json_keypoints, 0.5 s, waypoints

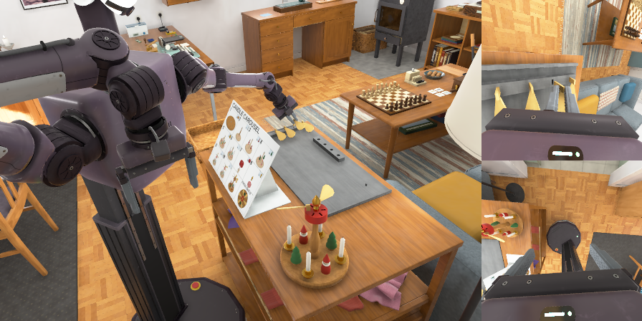R 292 -163 1242, 0 0 -100, -50 -87 0, 110. L 159 864 848, 30 44 -85, 56 64 53, 11. Base. Camera 690 -514 1651, -43 70 -57, 88 47 -9
{"right": {"points": [292.5, -162.6, 1362.1, 324.6, -106.7, 1241.8, 259.8, -219.4, 1242.3]}, "left": {"points": [122.8, 811.4, 949.9, 167.9, 873.5, 856.3, 150.4, 853.8, 840.0]}, "base": [0.0, 0.0, 0.000]}

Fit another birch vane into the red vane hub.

{"right": {"points": [292.3, -162.8, 1362.1, 324.5, -106.7, 1241.9, 259.7, -219.4, 1242.3]}, "left": {"points": [122.4, 811.0, 956.0, 166.9, 872.3, 861.9, 150.8, 854.1, 846.7]}, "base": [-0.1, 0.0, 0.000]}
